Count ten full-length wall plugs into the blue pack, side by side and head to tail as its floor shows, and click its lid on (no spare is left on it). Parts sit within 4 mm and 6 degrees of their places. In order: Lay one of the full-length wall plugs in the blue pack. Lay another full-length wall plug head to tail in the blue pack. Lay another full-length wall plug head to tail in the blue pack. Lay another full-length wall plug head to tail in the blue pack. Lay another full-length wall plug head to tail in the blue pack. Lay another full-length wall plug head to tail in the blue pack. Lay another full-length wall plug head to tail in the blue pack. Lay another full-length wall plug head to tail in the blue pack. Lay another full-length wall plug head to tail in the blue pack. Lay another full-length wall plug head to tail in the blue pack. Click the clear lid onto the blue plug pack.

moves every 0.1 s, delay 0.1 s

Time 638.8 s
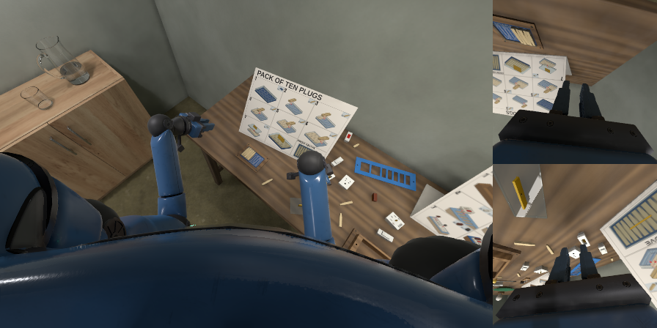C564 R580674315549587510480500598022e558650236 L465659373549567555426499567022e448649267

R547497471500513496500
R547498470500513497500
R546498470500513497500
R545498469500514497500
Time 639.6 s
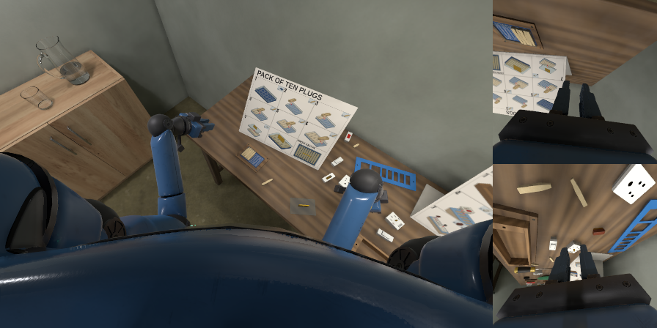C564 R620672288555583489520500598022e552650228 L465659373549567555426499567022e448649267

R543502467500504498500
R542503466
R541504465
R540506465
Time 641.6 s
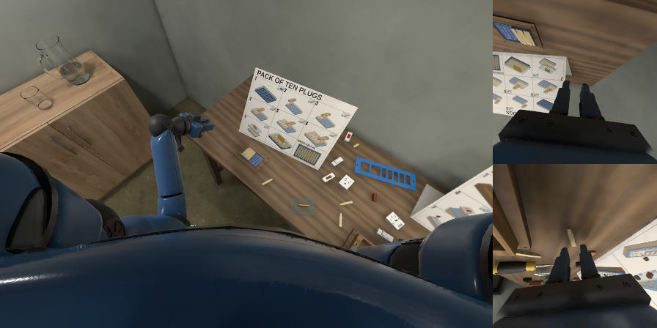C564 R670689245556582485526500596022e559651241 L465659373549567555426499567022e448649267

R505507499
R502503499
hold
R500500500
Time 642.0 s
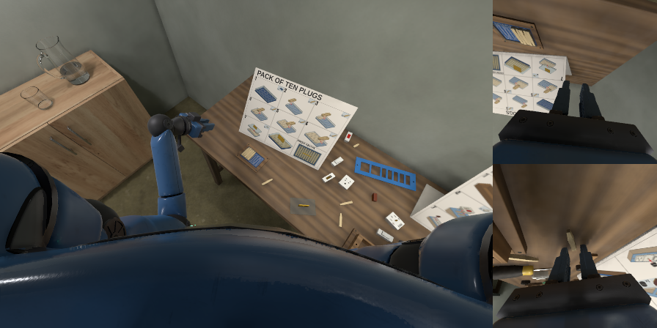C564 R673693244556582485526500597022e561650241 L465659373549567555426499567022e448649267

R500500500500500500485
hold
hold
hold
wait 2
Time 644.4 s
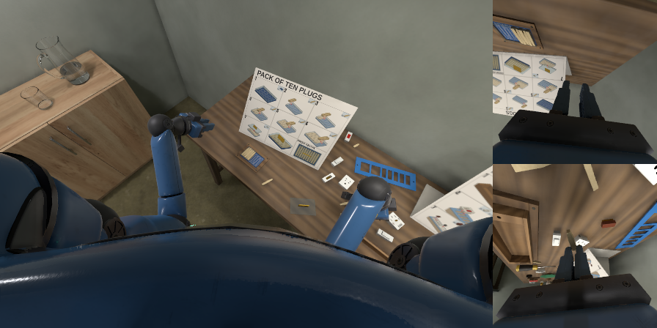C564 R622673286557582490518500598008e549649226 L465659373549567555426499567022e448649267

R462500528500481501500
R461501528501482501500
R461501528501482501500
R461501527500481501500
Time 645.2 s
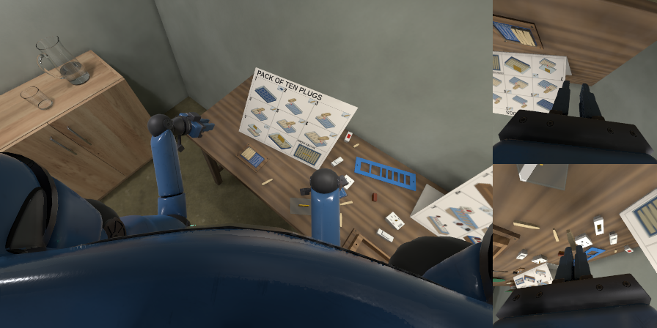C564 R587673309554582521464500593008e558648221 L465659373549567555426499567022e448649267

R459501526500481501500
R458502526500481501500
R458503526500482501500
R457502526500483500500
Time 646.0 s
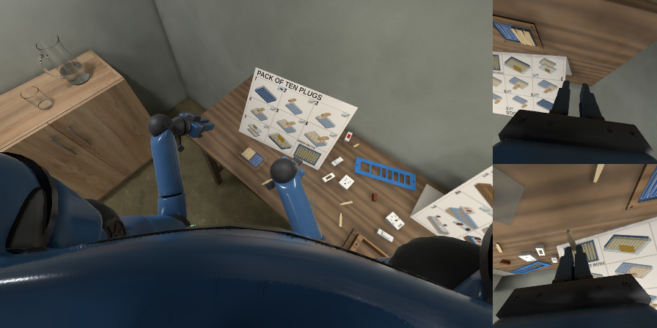C564 R550675332539582542426500567008e559650238 L465659373549567555426499567022e448649267

R454505525
R455506524
R455508524
R456509524
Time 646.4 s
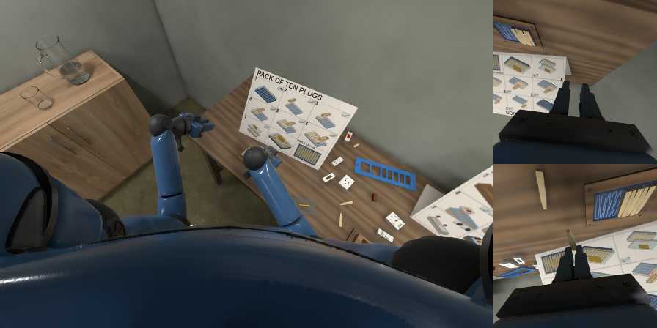C564 R532677342539582542426500567008e549649253 L465659373549567555426499567022e448649267

R463510520
R471510515
R481507510
R490504505
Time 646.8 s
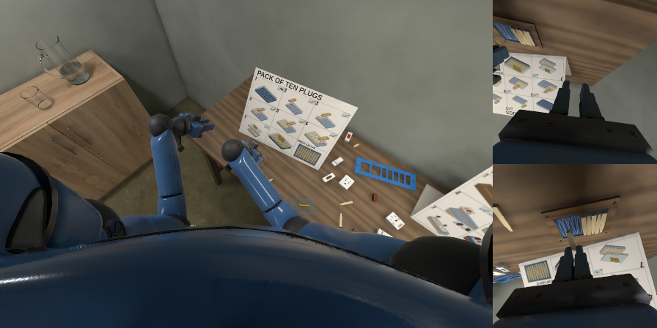C564 R513682352539582542426500567008e539645264 L465659373549567555426499567022e448649267

R496502502
hold
R500500500
hold
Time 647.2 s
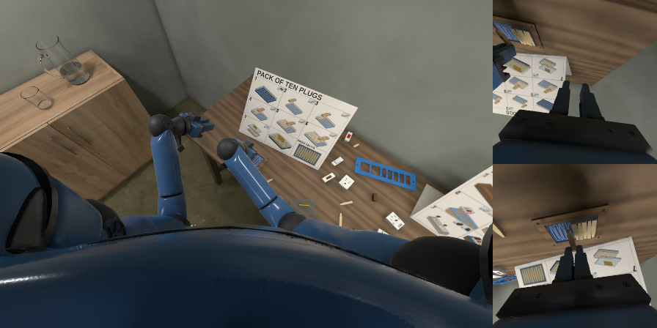C564 R510683354538582542426500567008e537644267 L465659373549567555426499567022e448649267

R501501500501499499500
R506504504506499495500
R511507508511500491500
R511508509511500490500
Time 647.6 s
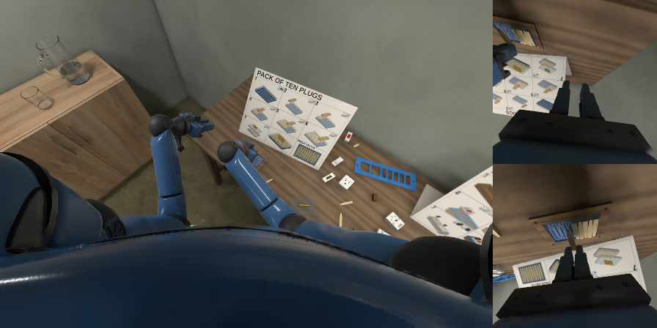C564 R512684355542577547425500567008e538645265 L465659373549567555426499567022e448649267

R508509507509500491500
R504510504505500495500
R500509500
R497506499
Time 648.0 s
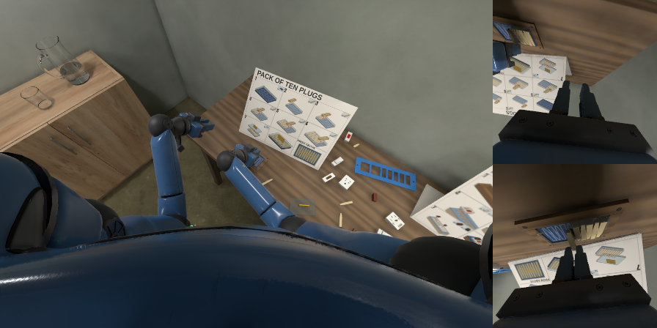C564 R515689357550567555426500567008e538645264 L465659373549567555426499567022e448649267

R496503499
R498502499
R500503499
hold
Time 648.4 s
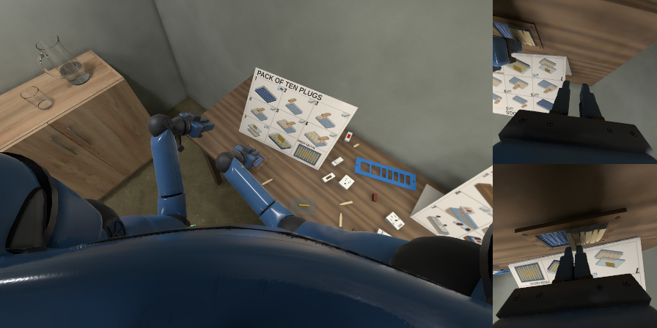C564 R514690357549567555425500567008e537645264 L465659373549567555426499567022e448649267

R500501500500500500506
hold
hold
hold
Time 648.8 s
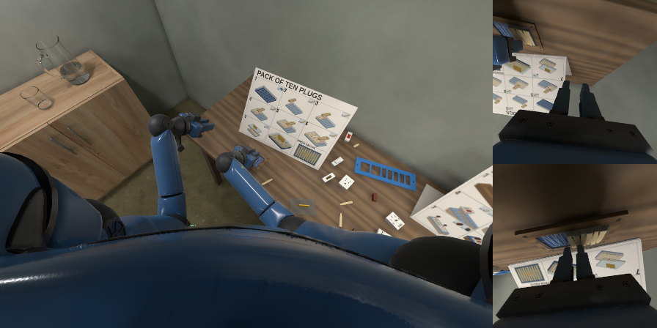C564 R514691357549567555425500567014e537645264 L465659373549567555426499567022e448649267

hold
hold
R505488497500501500500 L507502493499501500500
R511477493499503501508 L514505486498503501500
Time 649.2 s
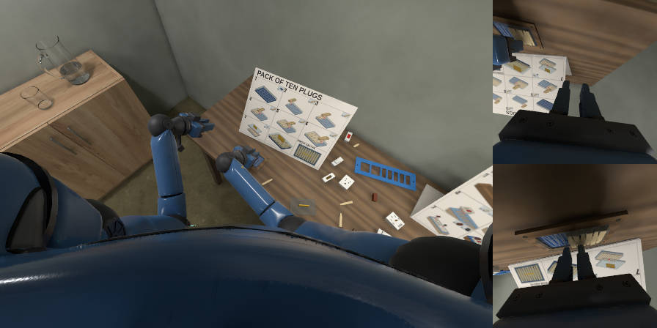C564 R514690357550567555426500567014e537645264 L466659373549567555426499567022e448649267

R525477484498505502500 L520507480498504502500
R538481476498508503500 L525507475498504502500
R546487471498510503500 L527509473498504502500
R547491471497510502500 L526509473498505503500
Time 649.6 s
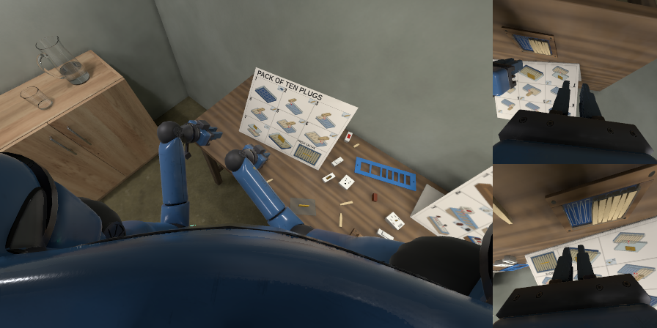C564 R527681349552570549432499573021e543648259 L475662363551570550430500571022e450650261

R547494471497509502500 L526509474497505503500
R547495471498509503500 L525509475497505502500
R547497470498510503500 L525510475498505502500
R546497471498510502500 L526510474498505502500
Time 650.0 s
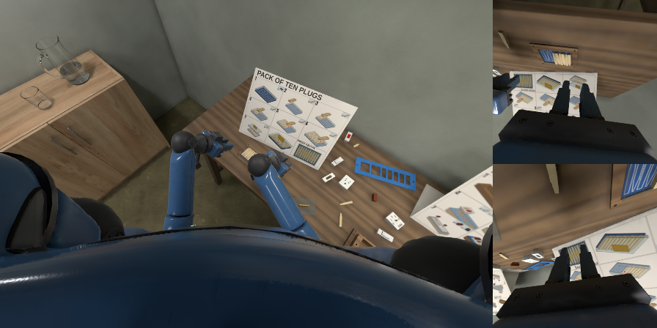C564 R545678338554574540441499581022e554650247 L485666353551574544434500576022e450651252

R547497471498510502500 L526509474498505502500
R547498470498510503500 L525510474498505502500
R546499471498509503500 L525510474498505502500
R545500471498509503500 L525510474498504503500
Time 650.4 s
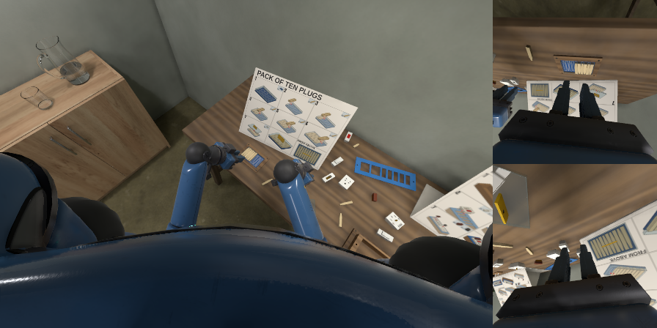C564 R568677323555578528455499590022e560650235 L498671340551577538441500581022e449650245

R546501471498510503500 L525511474498505503500
R546502471499510503500 L525511475498505502500
R546503471499509503500 L525512475498505502500
R544505472499509503500 L523512475498505503500
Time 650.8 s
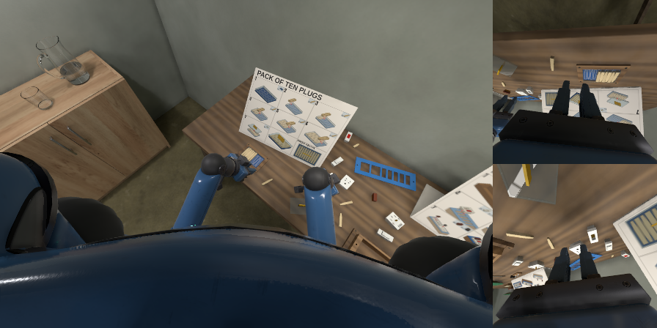C564 R588678310554582518469499595022e559649223 L509676329550580532447500585022e445650241

R538506476499508503500 L520510479498504502500
R530507481499506502500 L516509484498503501500
R520506488499504501500 L510507490499502501500
R511504494500503500500 L506504494
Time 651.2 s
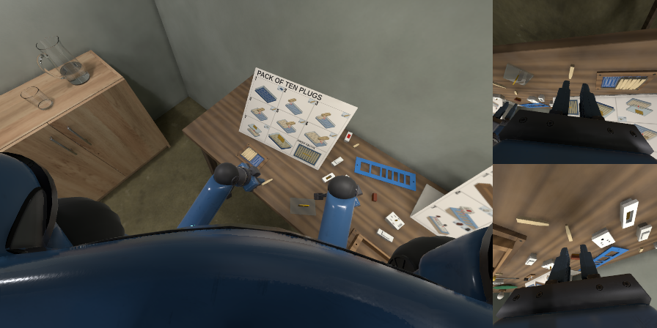C564 R604681300552585512479499598022e552648219 L517681320549583527451500587022e443650241

R505502497 L503502497
hold
hold
hold
hold
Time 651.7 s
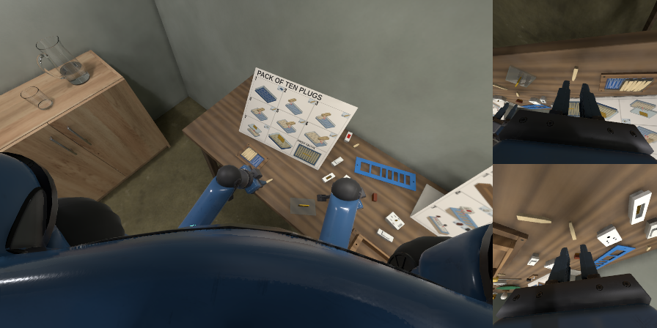C564 R606682299552585511481499598022e550647218 L518682319549583527452500588022e442650241

L504507502
L508515504
L510519504
L511518505500501501500
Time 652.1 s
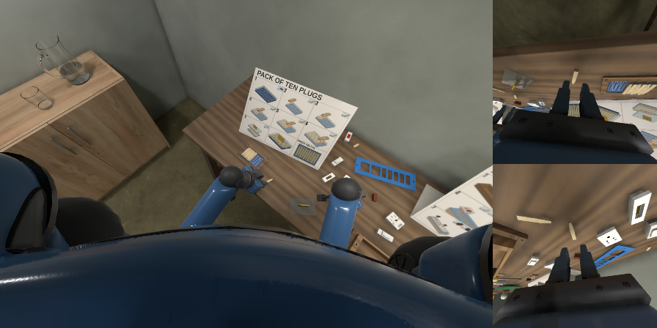C564 R606682299552585511481499598022e550647218 L520685320549583527452500588022e443650242

L509515505
L507512503
L504507502
L502503501
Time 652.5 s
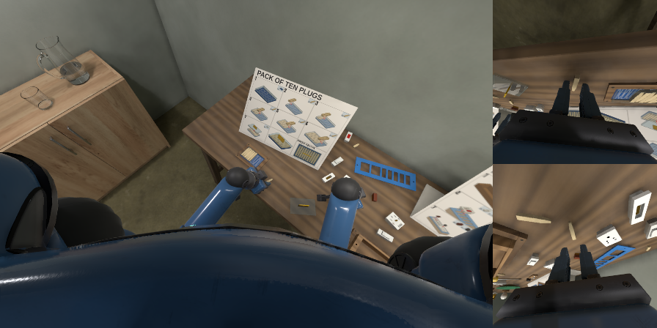C564 R606682299552585511481499598022e550647218 L524693322549583527452500588022e445650245

hold
hold
L500500500500500500485
hold
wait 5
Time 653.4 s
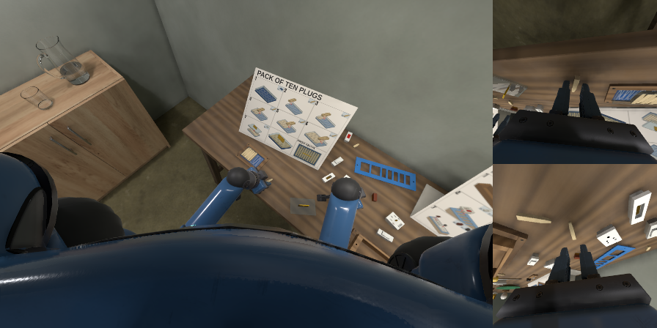C564 R606682299552585511481499598022e550647218 L525693322549583527452500588022e445650246

hold
hold
hold
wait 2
L499486501500498500500
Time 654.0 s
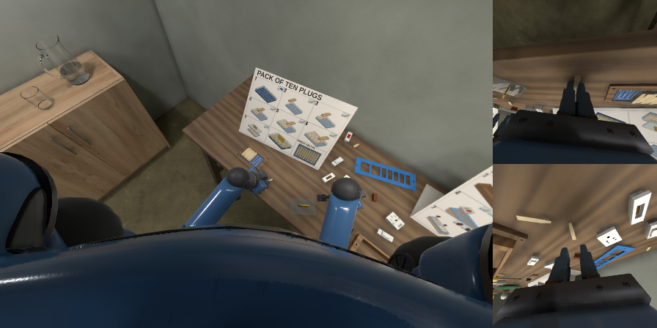C564 R606682299552585511481499598022e550647218 L525693322549583527452500588008e445650246

L496472505500495500500
L489466517500491500500
L480467529499487499500
L474477539500486499500
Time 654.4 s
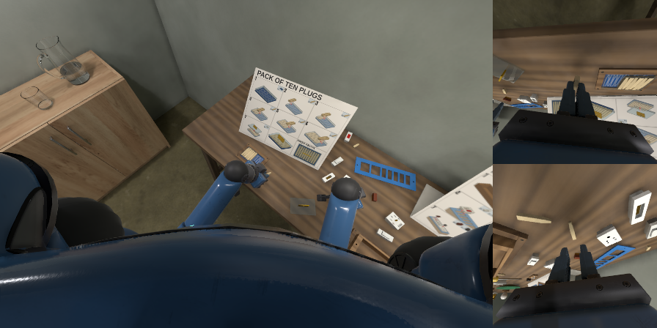C564 R606682299552585511481499598022e550647219 L521681328546583531444500583008e446650247

L471490542500486500500
L475505536500488500500
L481514526500491500500
L489514515501494501500
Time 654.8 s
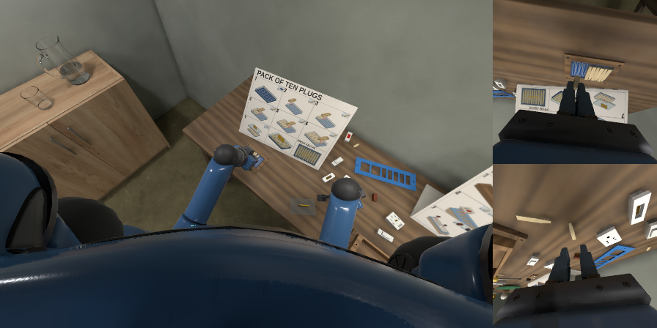C564 R606682299552585511481499598022e550647218 L510679344540583539429501570008e450651252

L494510507501496501500
L498506502
hold
hold
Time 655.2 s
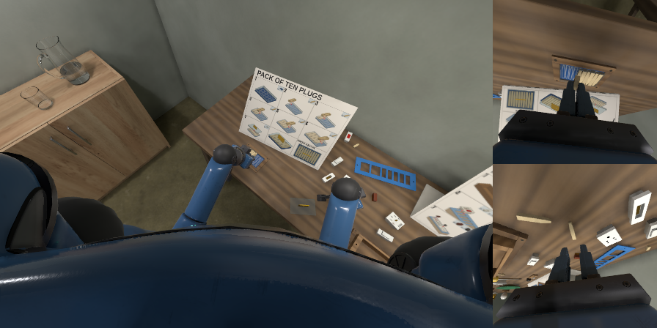C564 R606682299552585511481499598022e550647218 L508683347538583542426500567008e451651253

hold
L505505504494500505500
R500500500 L510510508489500510500
R503505501 L510511509489500510500
R505509502499500500500 L507511507491500508500
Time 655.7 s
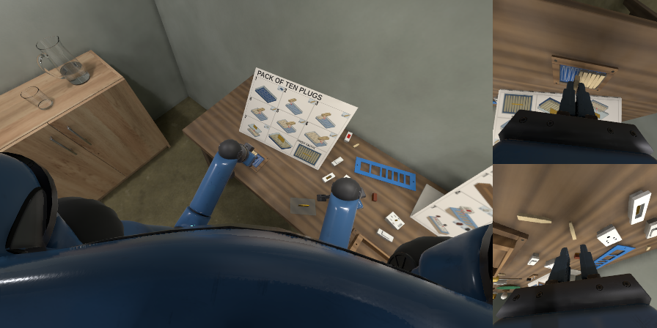C564 R606681299552585511481499598022e550648219 L510685349531588535426500567008e455650260

R506511502 L504510504495500505500
R507513501 L502508501
R507514500500499500500 L501506502
R507514501 L500504503
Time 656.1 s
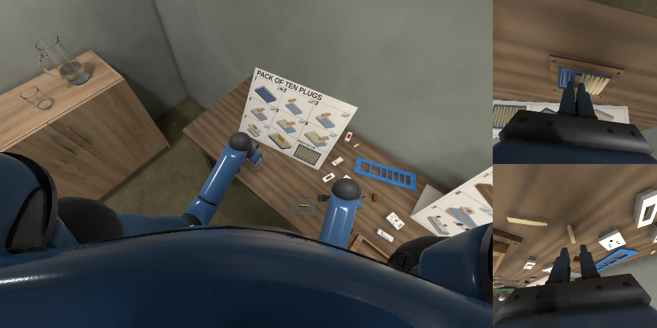C564 R608687300552585510481500598022e550648220 L512690350524593527426500567008e459649266

R508513501 L500502503
R507510501 L501502501
R504506501 L500502500
R502503500
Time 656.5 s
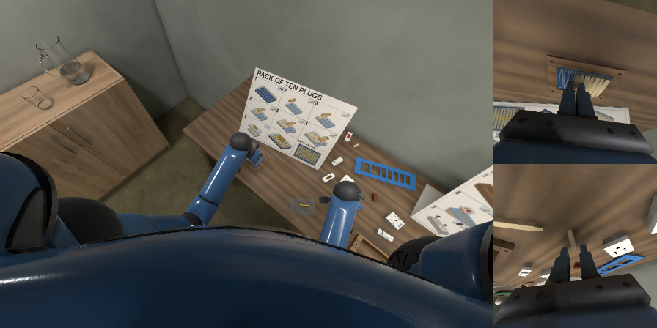C564 R612692300552585510480500598022e549648221 L512691352524593527426500567008e459649267

R501501500
hold
hold
R500500500500500500485 L500500499500500500506
hold
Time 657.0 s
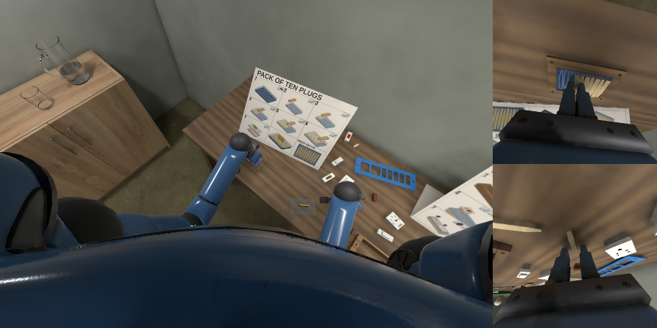C564 R612693300552585510480500598022e549648221 L512692352524593527426500567008e459649267

L500500500
hold
hold
hold
